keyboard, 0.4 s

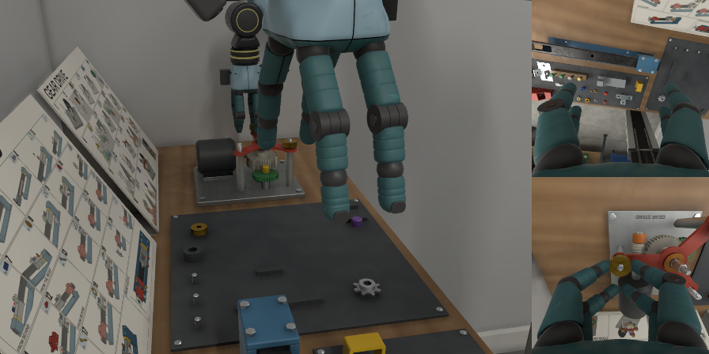R -46 330 1059, 0 100 -1, 18 -1 -98, 22, tips 18 -19 131, 19 20 131, -19 9 128, -19 -9 128. L 36 130 338, 0 100 0, -31 0 95, 112, tips 19 66 131, 19 -66 131, -19 -66 131, -19 66 131. Base. Camera 1286, -1 39 92, 100 2 0

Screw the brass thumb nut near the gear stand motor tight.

R> d6 w13 e47 x14 thumb 0 -1 1 index 0 0 1 middle 0 2 1 ring 0 -1 1
